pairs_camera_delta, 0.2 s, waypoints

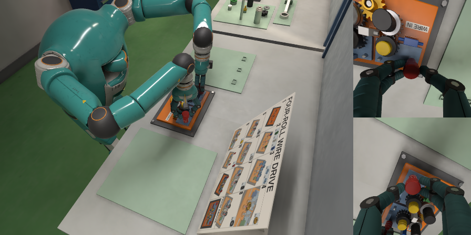R 36 -17 954, 6 65 76, -99 10 0, 25, tips 0 -21 146, 12 21 146, -12 21 146. L 107 -139 1061, 5 64 77, 24 -76 61, 26, tips 0 22 145, 12 -21 146, -12 -21 146. Base. Camera 786, -6 -65 -76

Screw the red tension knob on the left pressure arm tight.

R: rotation rx=+0.5 ry=+5.2 rz=+6.0 grip=-5 thumb thumb_x=+0 thumb_y=+1 thumb_z=+0 index index_x=+0 index_y=-4 index_z=+0 middle middle_x=+0 middle_y=-3 middle_z=+0 | L: position x=+0 y=+0 z=+0 rotation rx=+0.2 ry=+5.1 rz=+6.1 grip=-8 thumb thumb_x=+0 thumb_y=-3 thumb_z=+0 index index_x=+0 index_y=+5 index_z=+0 middle middle_x=+0 middle_y=+5 middle_z=+0 | base forward=+0 left=+0 turn_left=+0.0
